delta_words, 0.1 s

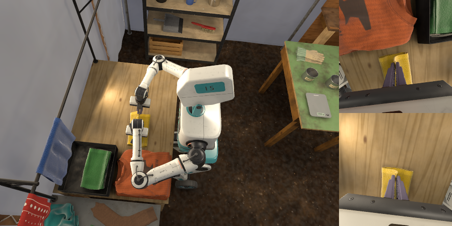R -130 1416 724, -9 100 0, 99 9 -8, 7. L -137 1416 526, -9 100 4, -99 -9 9, 5. Base. Camera 2304, 5 89 45, 100 -6 0

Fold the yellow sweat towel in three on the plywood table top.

R right 11 down 13 tipleft 1 open 1 L right 12 down 14 near 1 tipleft 1 open 1
